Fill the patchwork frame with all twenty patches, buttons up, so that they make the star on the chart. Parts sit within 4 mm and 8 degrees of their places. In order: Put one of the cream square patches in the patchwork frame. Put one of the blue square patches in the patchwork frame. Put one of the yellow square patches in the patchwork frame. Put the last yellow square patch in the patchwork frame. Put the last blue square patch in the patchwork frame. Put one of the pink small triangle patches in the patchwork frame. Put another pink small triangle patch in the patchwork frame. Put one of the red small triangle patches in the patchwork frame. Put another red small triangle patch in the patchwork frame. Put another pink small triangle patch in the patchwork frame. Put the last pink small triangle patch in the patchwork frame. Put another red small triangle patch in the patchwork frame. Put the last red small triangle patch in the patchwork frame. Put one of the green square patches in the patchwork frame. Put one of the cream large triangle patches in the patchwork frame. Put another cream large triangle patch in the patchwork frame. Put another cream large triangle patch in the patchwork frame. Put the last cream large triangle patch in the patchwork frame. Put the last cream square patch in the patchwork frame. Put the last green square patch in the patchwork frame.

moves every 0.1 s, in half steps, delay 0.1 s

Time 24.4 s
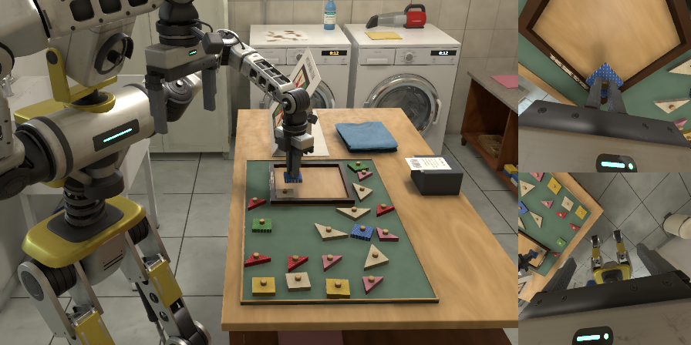C528 R470579445500600500443500418110e407540414 L525668561500600500559500419013e475588606

L524514571502502499500
L515520544
L507524521
L504520507
L501512502
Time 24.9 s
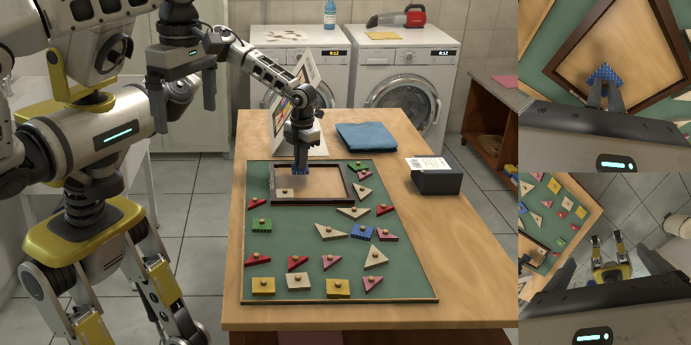C528 R470579445500600500443500418110e407540414 L531672577500600501558500418013e473586606

L500506500
L499504498
hold
hold
hold
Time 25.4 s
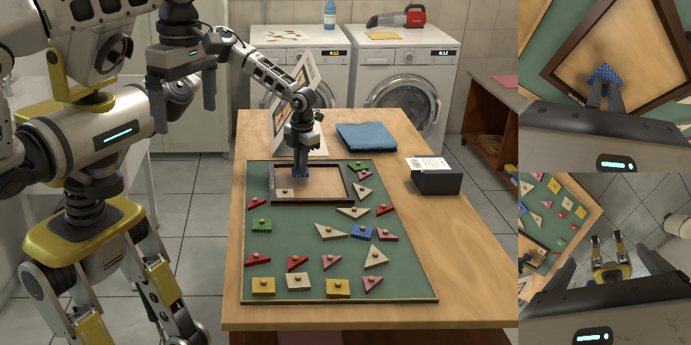C528 R470579445500600500443500418110e407540414 L531674577500600501558501418013e473587606

L500502500498502501500
L501506497
L501510497
L500510500
L499510503
L500510500
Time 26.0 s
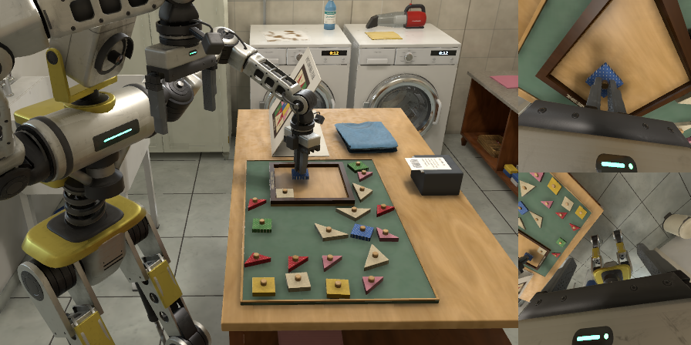C528 R470579445500600500443500418110e407540414 L531675577500600500557500418013e474588606

L500512500
L500512500
L500510500
hold
hold
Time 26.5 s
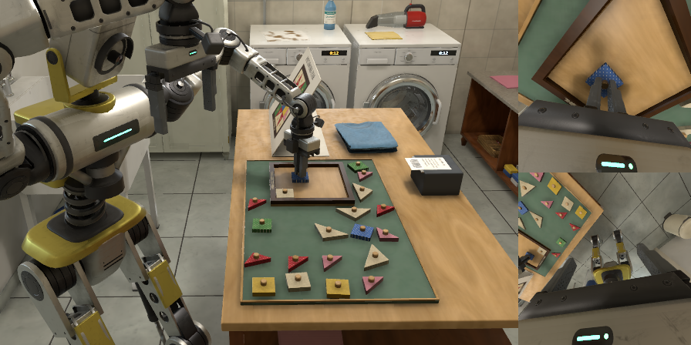C528 R470579445500600500443500418110e407540414 L531678577500600500557500418013e475588606

L500500500500500500513
hold
hold
hold
L499498498
L498484497
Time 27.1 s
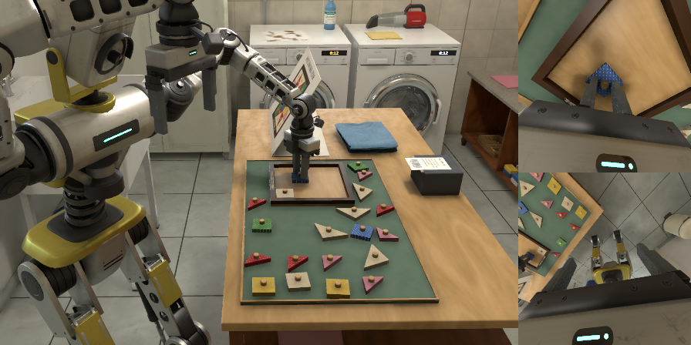C528 R470579445500600500443500418110e407540414 L531678577500600500557500418026e475588606

L497470490
L494462464
L486466434e503508501
L480478410
L477492398
